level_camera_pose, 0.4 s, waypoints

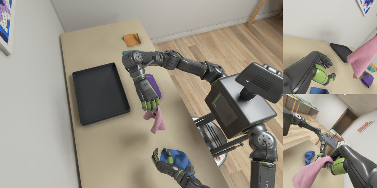R 53 682 358, 14 96 -24, 46 -28 -84, 0, tips 16 44 122, 20 58 125, 4 57 124, -13 54 122, -28 56 109. L 108 926 216, -11 42 90, 99 4 10, 26, tips 15 -26 124, 21 -68 125, 4 -67 125, -12 -68 121, -28 -70 109. Base. Camera 1835, 0 85 52, 100 0 0
R513670340514596476546472416000t500500500i500500500m500500500r500500500l500500500 L527731304489542590599504510026t500500500i500500500m500500500r500500500l500500500 B500500500

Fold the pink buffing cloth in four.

R511667337514594469536466413000t501509496i500492497m500498499r500501500 L530733308475529592597503525026i500501501
